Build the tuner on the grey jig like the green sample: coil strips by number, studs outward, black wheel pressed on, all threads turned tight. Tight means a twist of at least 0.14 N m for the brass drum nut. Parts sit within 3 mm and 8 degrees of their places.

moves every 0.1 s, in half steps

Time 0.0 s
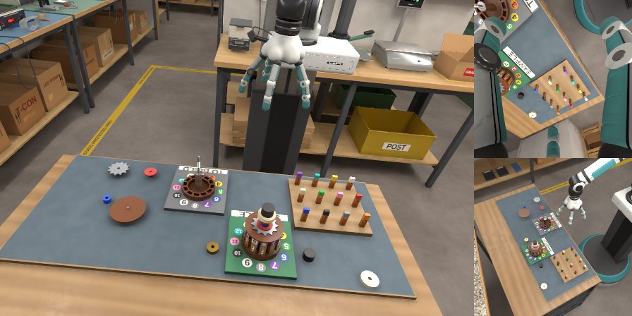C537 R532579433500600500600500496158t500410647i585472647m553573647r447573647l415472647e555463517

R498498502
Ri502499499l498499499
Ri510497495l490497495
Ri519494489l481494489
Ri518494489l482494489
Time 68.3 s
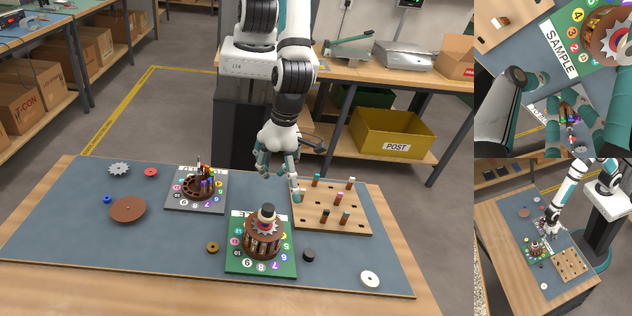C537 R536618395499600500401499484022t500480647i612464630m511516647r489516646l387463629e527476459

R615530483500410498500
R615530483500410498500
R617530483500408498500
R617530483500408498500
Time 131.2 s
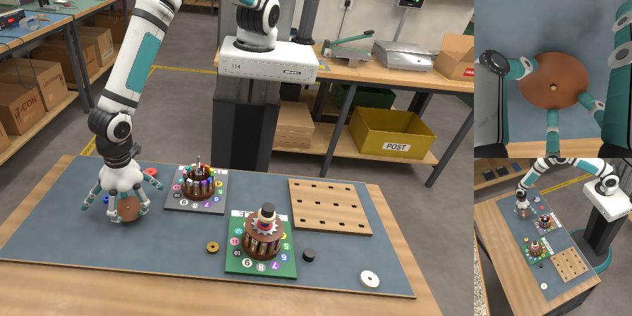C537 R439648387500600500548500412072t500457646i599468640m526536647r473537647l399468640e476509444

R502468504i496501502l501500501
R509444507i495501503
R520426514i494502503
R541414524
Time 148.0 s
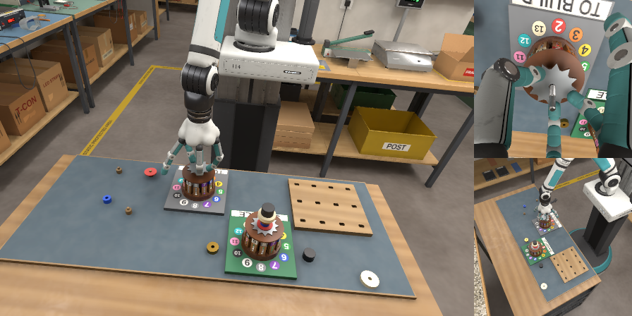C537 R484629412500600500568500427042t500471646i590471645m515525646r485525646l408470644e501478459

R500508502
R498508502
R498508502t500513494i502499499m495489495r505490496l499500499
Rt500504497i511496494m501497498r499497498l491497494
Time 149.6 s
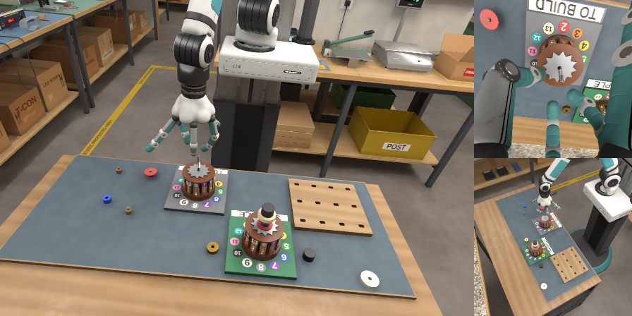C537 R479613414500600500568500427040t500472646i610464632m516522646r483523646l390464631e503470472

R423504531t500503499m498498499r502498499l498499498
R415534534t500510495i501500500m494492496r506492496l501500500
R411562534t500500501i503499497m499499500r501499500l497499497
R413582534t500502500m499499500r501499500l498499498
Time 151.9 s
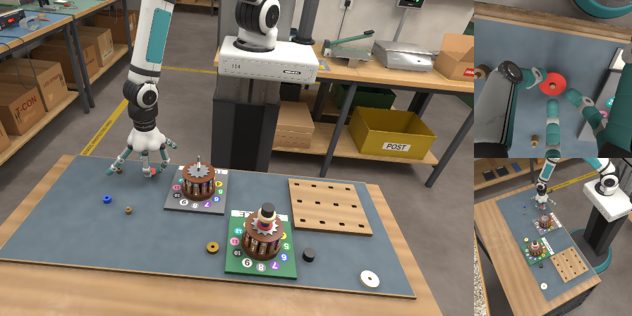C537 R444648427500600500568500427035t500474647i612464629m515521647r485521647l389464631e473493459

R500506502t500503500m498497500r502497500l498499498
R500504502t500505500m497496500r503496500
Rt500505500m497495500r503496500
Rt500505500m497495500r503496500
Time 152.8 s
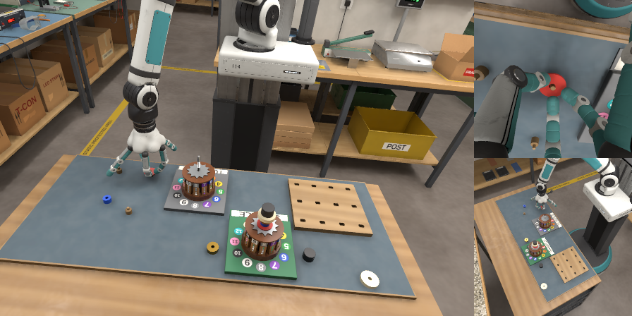C537 R444649427500600500568500427022t500481646i608465633m511516646r488516646l390464632e472493459

Rt500509496i495501504m495493496r505493496l506502505
Rt500510495i495501504l506502505
Ri494502504m494492495r506492495l506502505
Rt500511494i494502504m494491495r506491495l505502503
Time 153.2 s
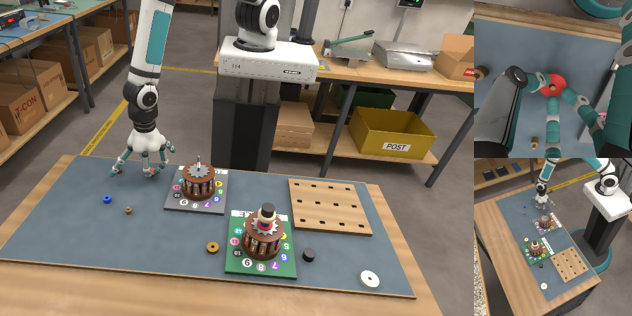C537 R444649427500600500568500427022t500481646i603467637m511516646r488516646l396466637e472493459

R502488502t500512493i494502504m493491494r507491494l503501502
R502466502
R510438499t500514492i496501503m492489493r508489493l505501503
R524416495i496501502
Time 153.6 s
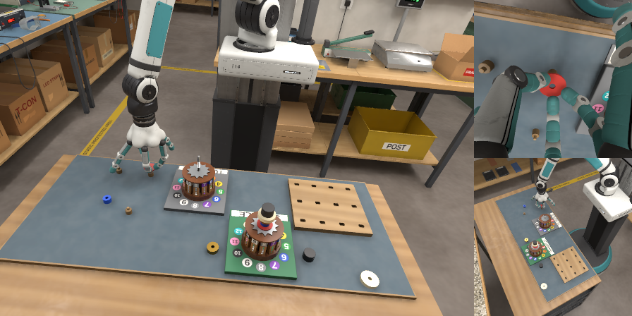C537 R445642427500600500568500427022t500481646i597468641m511516647r489516646l400467639e476488462

R547404485t500515491m491488492r509488492
R572400474t500516491i497501501l504502502
R593406467t500517491i497501502m491487492r509487492l504502502
R604418462i497501502l504502502
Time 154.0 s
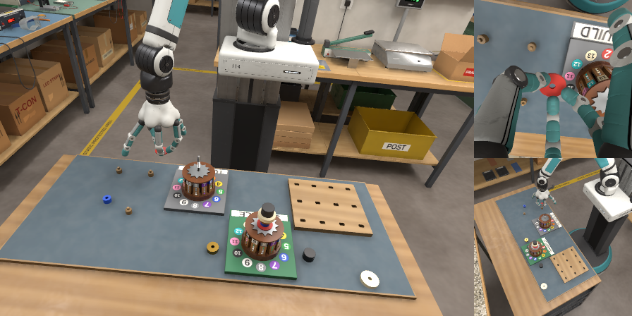C537 R459622421499600500568500427022t500481646i593470643m511516647r489516646l406469643e491475469

R606440462i497501502l504501502
R601466465
R581490471
R556506480
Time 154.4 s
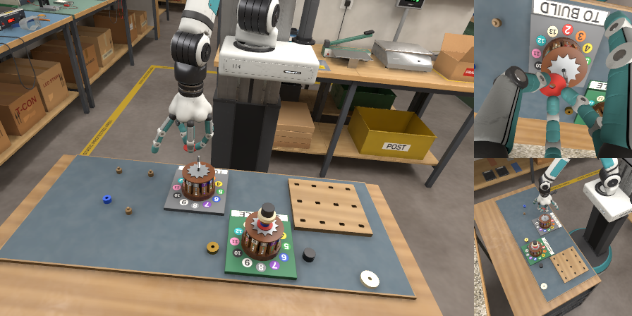C537 R480613414499600500568501427022t500481646i590470645m511516647r489516647l410470644e503470471

R531514488
R512514497
R502510502
hold
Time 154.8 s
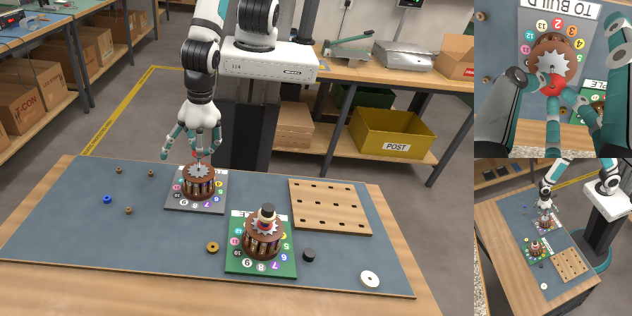C537 R484616412500600500568501427022t500481646i590471645m511516647r489516647l410470645e504471469

hold
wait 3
R498500502
hold
R498498502
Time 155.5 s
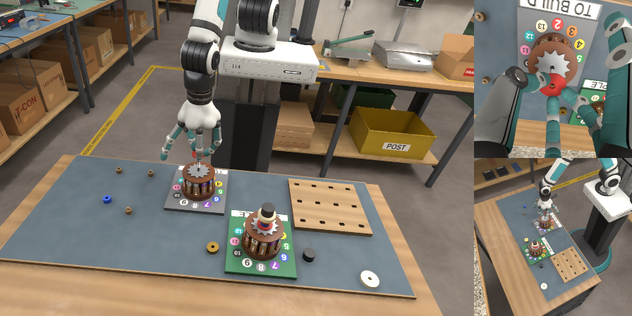C537 R484616412500600500568500427022t500481646i590471645m511516647r489516647l410470645e504471468

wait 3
R500500500
R500502500
R500504500
R500506502
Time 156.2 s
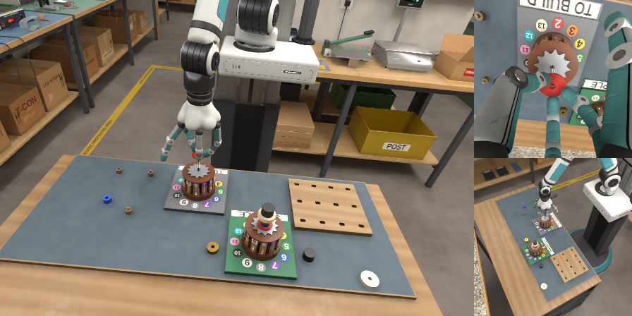C537 R484617412500600500568500427022t500481646i590471645m511516647r489516647l410470645e504472468

R500506502
R498506502
R498508502
R498508502
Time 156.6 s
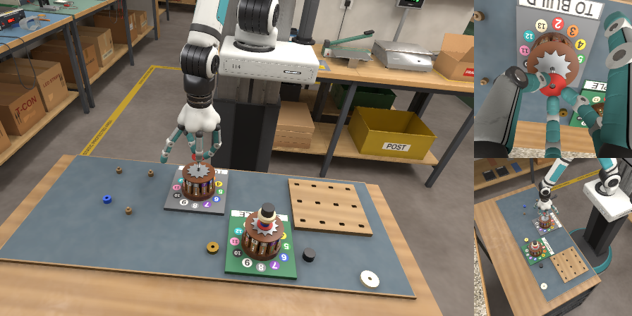C537 R484619412500600500568500427022t500481646i590471645m511516647r489516647l410470645e503472467

R500510502
R500510502
R500510502
R498508502
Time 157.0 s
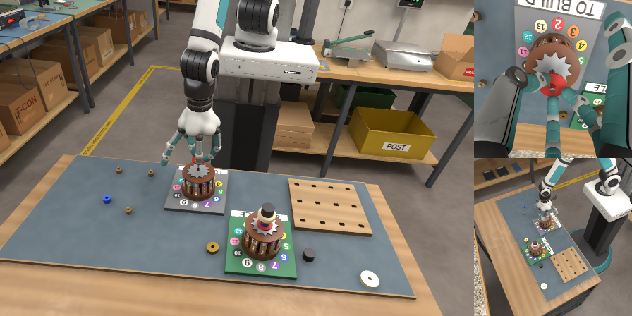C537 R484621412500600500568500427022t500481646i590471645m511516647r489516647l410470645e503474465

R498508502
R500510502
R500510502
R500510502
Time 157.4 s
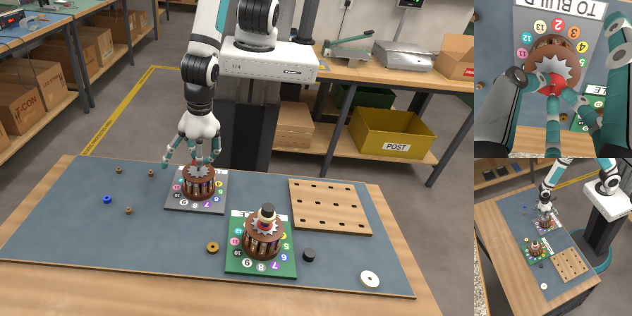C537 R484623412500600500568500427022t500481646i590471645m511516647r489516647l410470645e502475463

R498510502
R498510502
R500508502
R500508502
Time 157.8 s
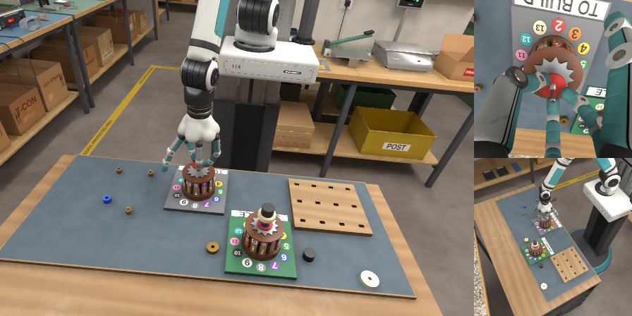C537 R484626412500600500568500427022t500481646i590471645m511516647r489516647l410470645e502476462

R500510502
R498510502
R498510502
R500510502
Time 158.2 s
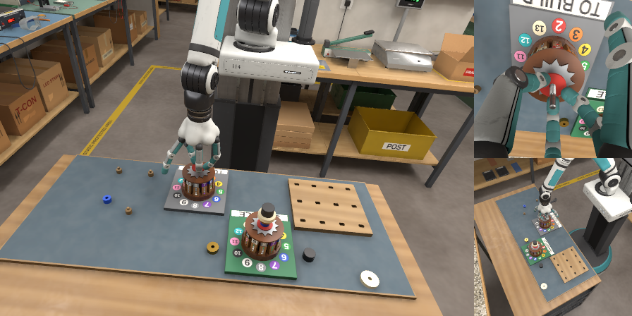C537 R484628412500600500568500427022t500481646i590471645m511516647r489516647l410470645e501477460

R500510502
R500508502
R498506502t500511493i506498497m494492494r506491494l495499497
Rt500501498i516495490m500499498r500499498l485495491
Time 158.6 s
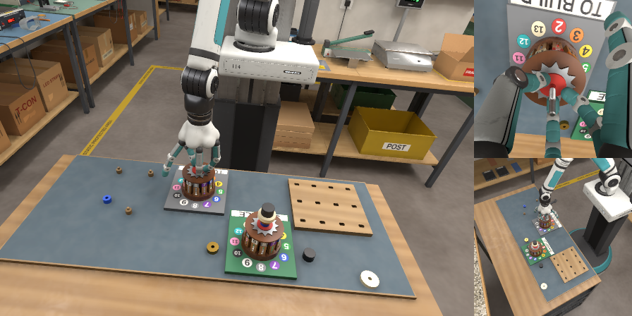C537 R484630412500600500568500427022t500481646i591470645m511516647r489516647l409470644e500479458

Rt500494500i516495490m504505500r497505500l483495489
Rt500493500i513496491m504506500r496506500l487496491
Rt500493501i509497493m504506501r496506501l489496491
Rm502503501r498503501
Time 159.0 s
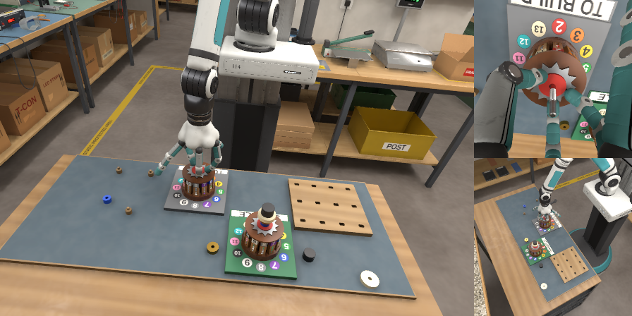C537 R484631412500600500568500427034t500475646i608465634m515520646r485521646l392465633e500479458

R500496502t500501500i505499495m499499500r500499500
R500474502r501499500l499500499
R500450502t500507497i501500499m496495497r504495497l502501502
R498434502t500502500i503499497m499498500r501498500l499500500
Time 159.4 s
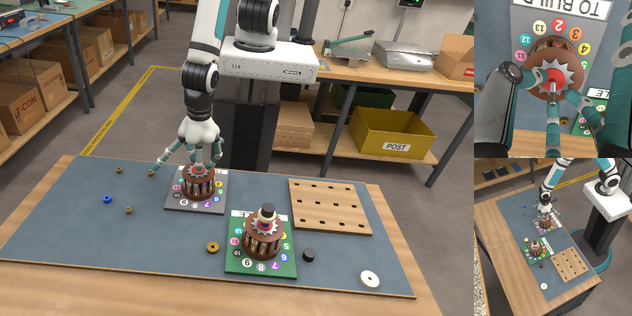C537 R484625412500600500568500427031t500476646i609465633m514519646r486520646l388464630e502476462

R496432500t500502499m498498499r501498499l500501500
R484444498t500506497i501499499m496494497r504495497l503501502
R469462493t500499501i504498496m500501501r500500501l500500499
R442486488t500502499i503499497m499498499r501498499l498499498
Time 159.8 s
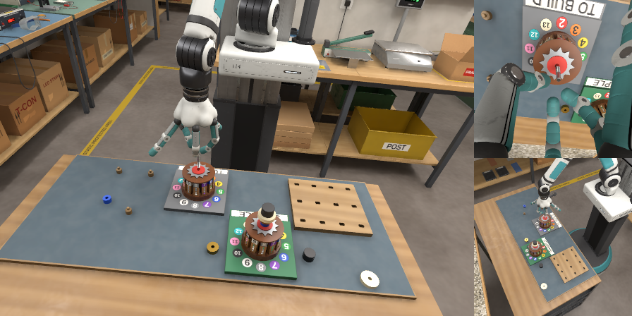C537 R481614411500600500568500427021t500481644i609464633m511515644r489516644l393465634e503471469

R420504483t500506497i500501500m497495497r503495497l499499499
R401524477t500498501i503499497m501501501r499501501l495498495
R393538476t500501500i502499498m499498500r501498500l497499497
R389552476t500504498i500499500m497496498r503496498l501500500
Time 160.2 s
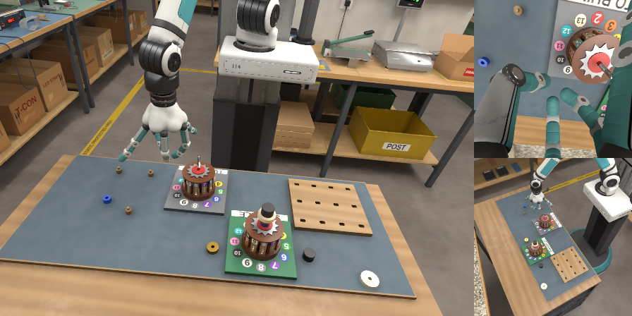C537 R461618406501600501568500427021t500481644i609465633m511515645r489515645l392465633e492478463

R389560476t500496502i504499496m503504502r498503502l497499498
R389564476i504499496l495498495
R391566476l492497492
R399566477l494498494
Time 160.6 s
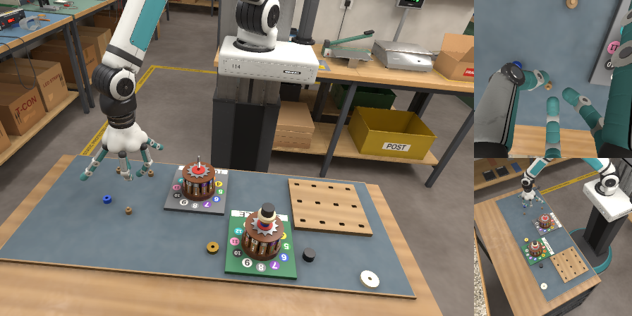C537 R437632401501600501568500427027t500478646i609465633m513518646r487517646l392464633e477493455

R411562480l497500498
R434552485l498500498
R459540491l496499496
R481528496l497499497
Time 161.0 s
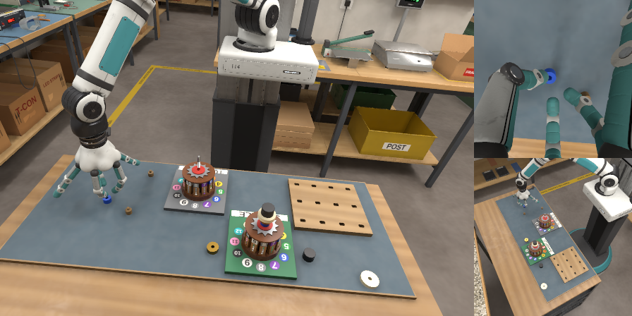C537 R422644397501600501568500427029t500477646i609465633m514518646r487518646l389464631e468508451

R496520498
R500510500
hold
hold
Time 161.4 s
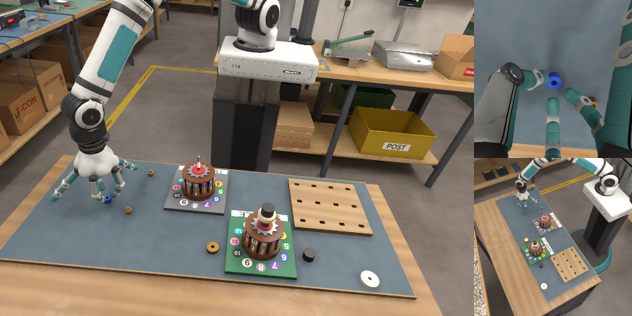C537 R421647397500600500568500427029t500477646i609465633m514518646r487518646l387463629e467510450

hold
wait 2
R504496502
hold
hold
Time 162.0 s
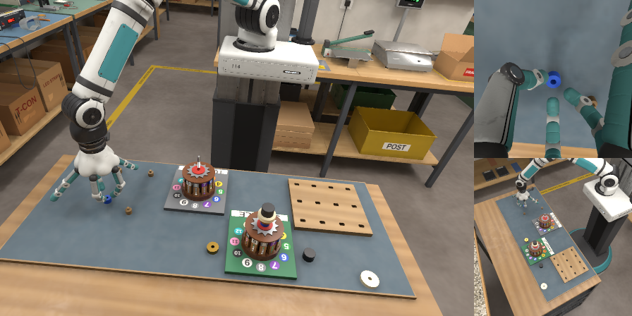C537 R421646397500600500568500427029t500477646i609465633m514518646r487518646l387463629e467510450

R502498502
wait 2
R502502502
R502506502
R502508502
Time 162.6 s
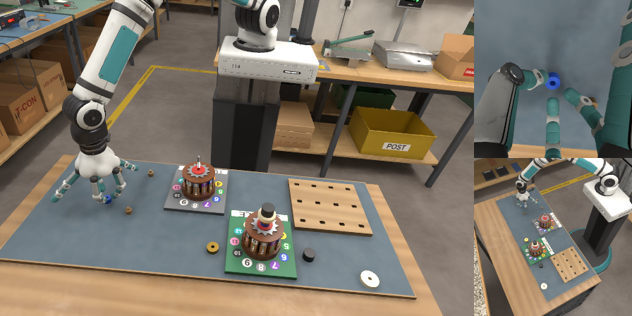C537 R421648397500600500568500427029t500477646i609465633m514518646r487518646l387463629e467511450

R502508502
R500508502
R500508502
R502508502
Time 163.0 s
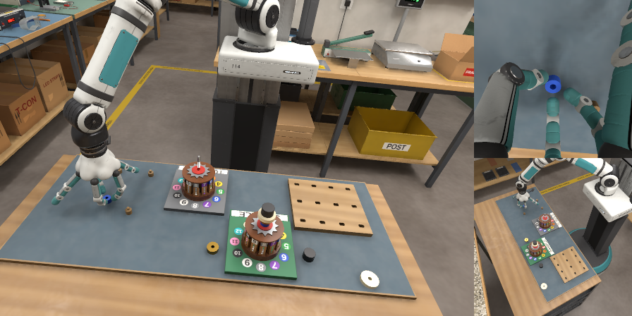C537 R421650397500600500568500427029t500477646i609465633m514518646r487518646l387463629e466512450

R502508502
R502508502
R500506502t500501500m499499500r501499500
R500504502t500504500m497496500r503496500
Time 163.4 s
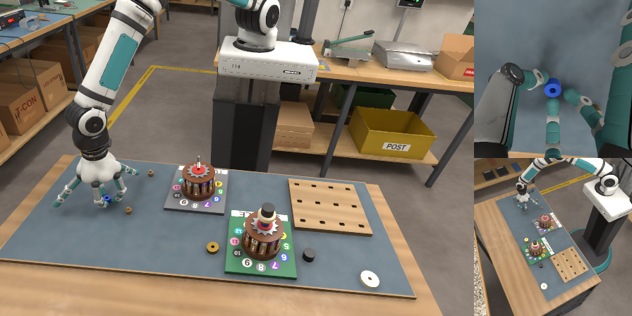C537 R421652397500600500568500427029t500477646i609465633m514518647r487518646l387463629e466514449

R502502502
R502500502t500504500m497496500r503496500
Rt500504500m497496500r503496500
Rt500504500m497496500r503496500
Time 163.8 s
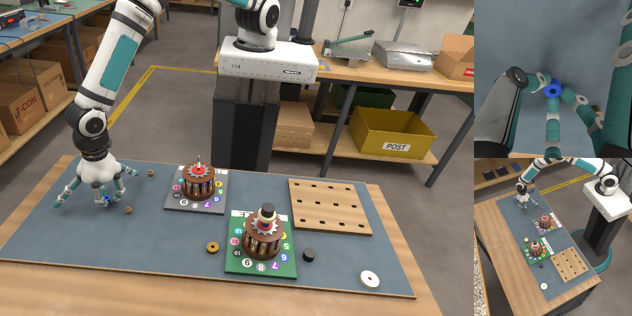C537 R421652397500600500568500427018t500482647i609465633m510514647r490513647l387463629e466514449

Rt500502500m498498500r502498500
Rt500504497i503499497m497496497r503496497l502500502
Rt500509495i500500499m495493495r505493495l506502505
Rt500512493i497501502m493490493r507490493
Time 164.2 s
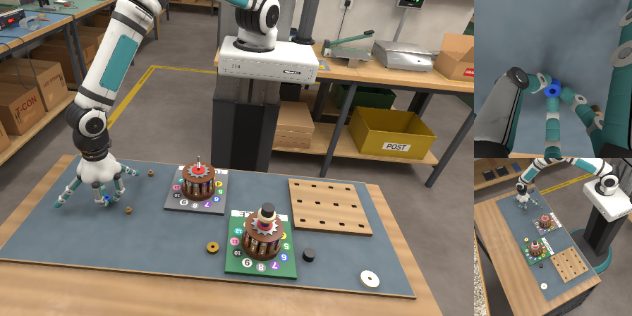C537 R421652397500600500568500427016t500483646i607465634m509512646r491512647l390464632e466514449

Ri495502504m493491494r507491494l506502505
Rt500512494i496501503l506502505
Ri498501502l506502505
R502496502l506502504
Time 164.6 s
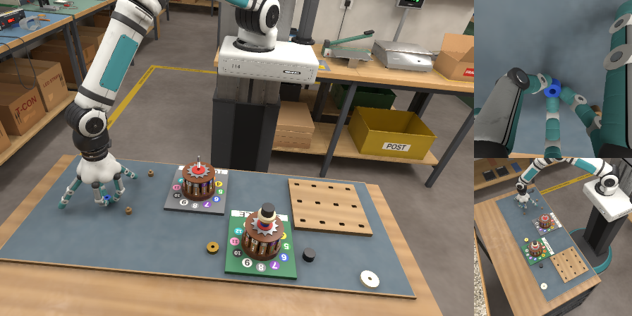C537 R421652397500600500568500427015t500484646i600468640m509512646r491512646l397467637e466514449

R506480503l506502504
R515460504i499500500l506502504
R533442508i499500500l507502504
R556434516i498500501r508491494l506502504
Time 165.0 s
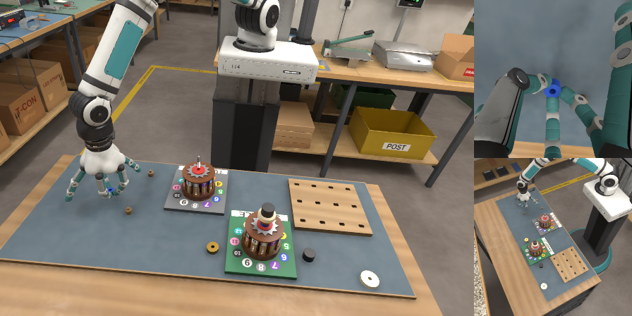C537 R426643398500600500568500427015t500484646i599468640m509512646r491512646l405469642e469507451

R581428521t500512493i496501503
R599424525i495502503l504501502
R610424528i497501502l501500500
R612426530i501500499
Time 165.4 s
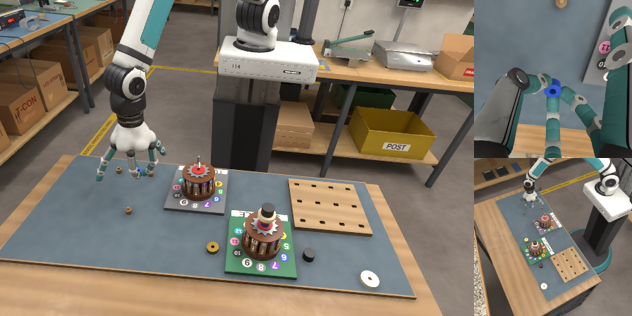C537 R447628403499600500568500427015t500484646i595469643m509512646r491512647l408470644e482489456

R612430530i500500499l501500500
R610436530l503501501
R608450530i497501501
R604464529t500511494i495502502
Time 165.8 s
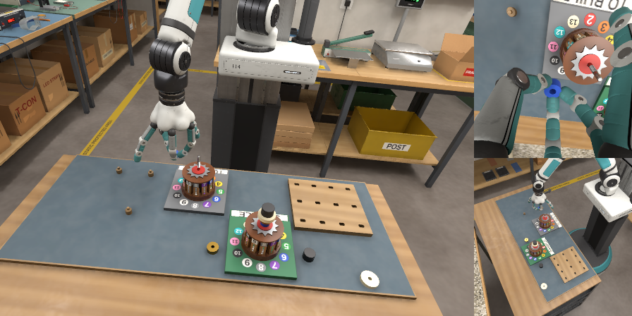C537 R471616409499600500568500427015t500484646i594470643m509512646r491512647l411471645e497475466

R589480522
R568496517
R542508511
R519512508
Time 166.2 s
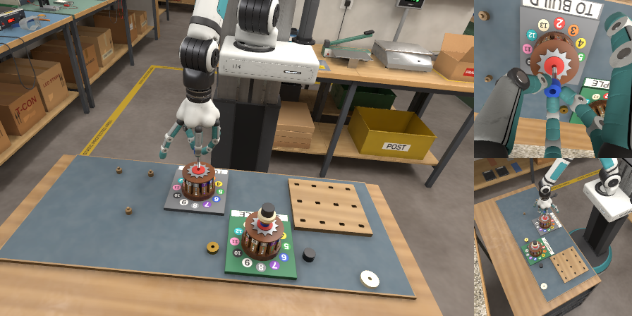C537 R484615412499600500568501427015t500484646i590471644m509512646r491512647l411471645e504471469

R504508504
R500502502
R500498502
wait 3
R498500502
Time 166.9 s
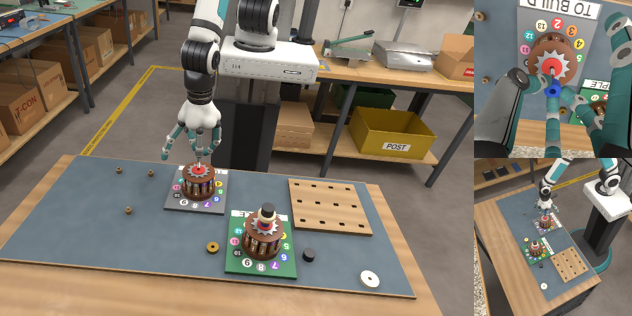C537 R484616412500600500568500427015t500484646i590471644m509512646r491512647l411471645e504471468

R496500502
hold
hold
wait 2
R500500502
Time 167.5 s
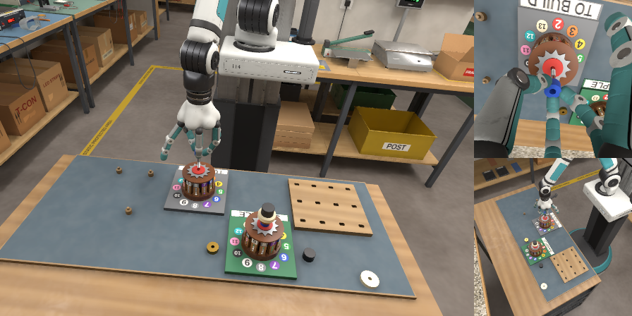C537 R484616412500600500568500427015t500484646i590471644m509512646r491512647l411471645e504471468

R500504502
R500506502
R500506500
R500504502
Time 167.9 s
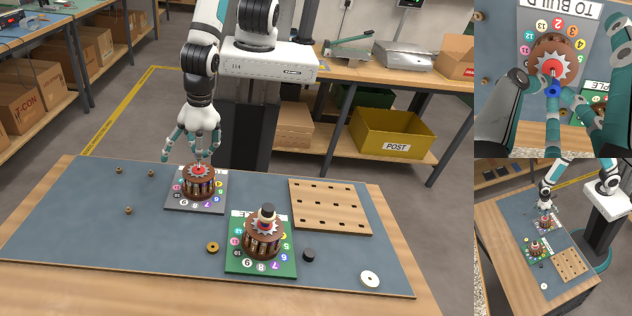C537 R484618412500600500568500427015t500484646i590471644m509512646r491512647l411471645e503472467

R500506502
R498510502
R498510502
R498510502
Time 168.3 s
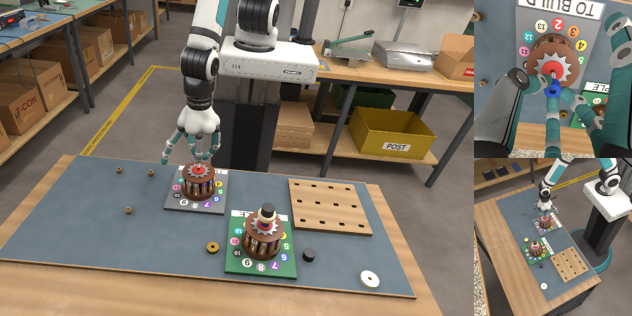C537 R484620412500600500568500427015t500484646i590471644m509512646r491512647l411471645e503473466

R500510502
R500510502
R500510502
R500510502
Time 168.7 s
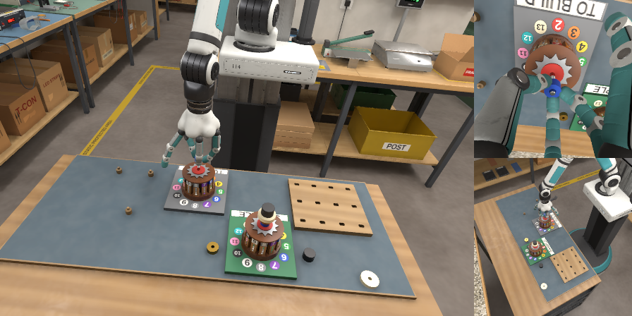C537 R484623412500600500568500427015t500484646i590471644m509512646r491512647l411471645e502474464

R498510502
R498510502
R500510502
R500510502
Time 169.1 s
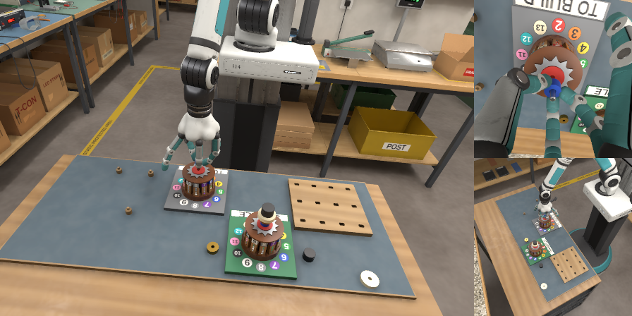C537 R484625412500600500568500427015t500484646i590471644m509512646r491512647l411471645e502475462

R500510502
R498510502
R498508500i499500501m492492494r508491493
R498508502
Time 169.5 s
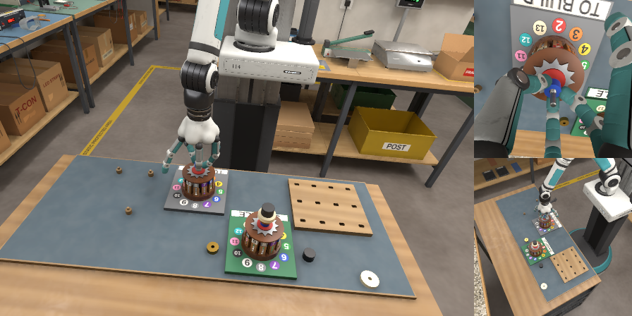C537 R484627412500600500568500427015t500484646i590471645m509513646r491512646l411471645e501477461

R500510502
R500512502
R500508502t500506497m496496497r504495497
R500504502t500499500m500499500r500499500
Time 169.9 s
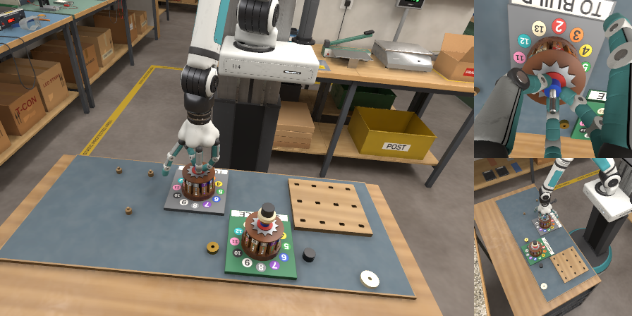C537 R484630412500600500568500427016t500484646i589471645m509513646r491512647l411471645e501478459

Rm501500500r500501500
Rm500501500r500501500
R498500502t500500499m500501500
Rt500499500m500501500r499501500
Rt500495500m503504500r497504500
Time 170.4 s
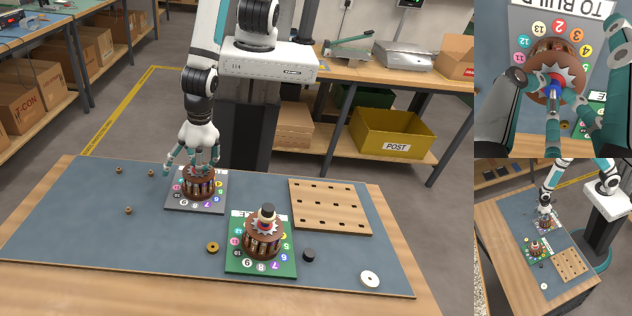C537 R484630412500600500568500427019t500482646i589471645m510514647r490514647l411471645e500478459

Rt500495500m503504499r497504499
Rt500497500i506498497l494498497
R500498502t500501500i513496492m501501500r499502500l487496493
R500480502t500499501i518494488m502502501r498503501l487496492
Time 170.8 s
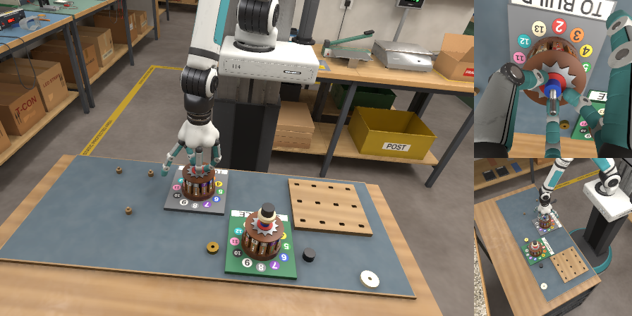C537 R484630412500600500568500427028t500478646i594470643m513518646r487517646l406469643e500478459

R500456502i515495490l487496491
R500436502t500498500i512496491m501502500l488496491
R500428502l490497492
R503440492500494500500t500499500i504499496
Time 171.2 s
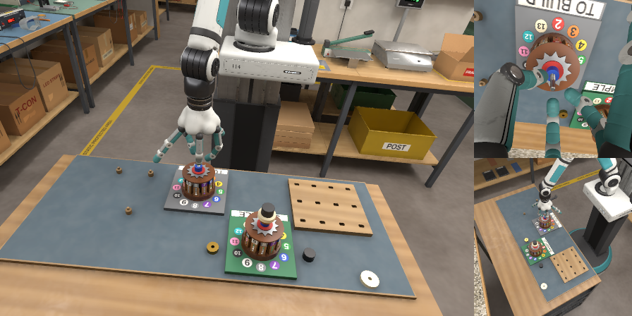C537 R484618412500600500568500427032t500476646i610464631m514519647r486519647l391464632e503472467

R506462477500488500500l497499497
R513486452500478500500
R520506429500468498500
R526526411500458498500
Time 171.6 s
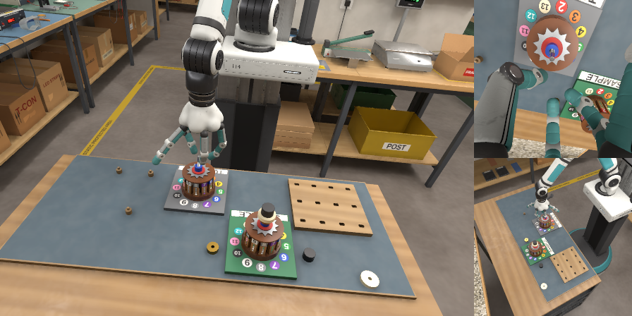C537 R487614402500600500579500439032t500476647i612464629m514520646r486520647l388463629e505473465

R529540400500454500500
R532552394498452500500
R532560394498450500500
R529568400498454500500
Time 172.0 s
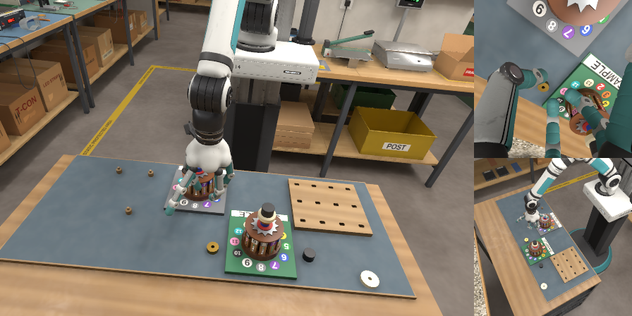C537 R493625379500600501595500470032t500476647i612464629m514520646r486520647l388463629e507487447

R526574411498458500500
R520574431498466500500
R513568454498478500500
R507556475496488498500
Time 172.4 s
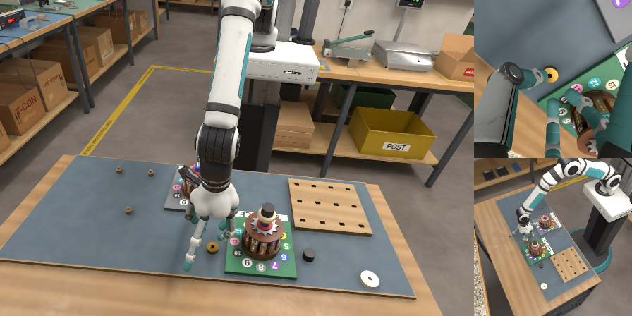C537 R498641364500600501600500495032t500476647i612464629m514520646r486520647l388463629e508505434

R501542492
R498524500498500500500
hold
hold
